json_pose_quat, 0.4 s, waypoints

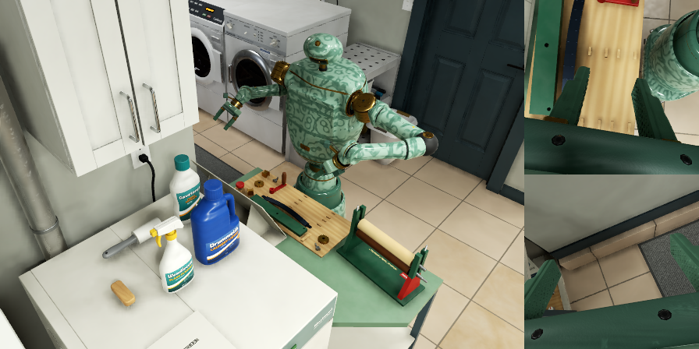R 243 -527 875, 75 -16 -65, -20 -98 0, 110. L 364 258 1016, 6 -60 -80, -99 9 -15, 43. Base. Camera 1534 1066 2098, -56 -55 -61, -71 71 1
{"right": {"position": [0.243, -0.527, 0.875], "rotation": [0.045, 0.903, -0.092, 0.418], "gripper": 0.110}, "left": {"position": [0.364, 0.258, 1.016], "rotation": [0.181, 0.622, -0.716, 0.259], "gripper": 0.043}, "base": [0.000, 0.000, 0.000]}

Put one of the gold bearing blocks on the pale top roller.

{"left": {"position": [0.364, 0.118, 0.980], "rotation": [0.218, 0.663, -0.679, 0.229]}}
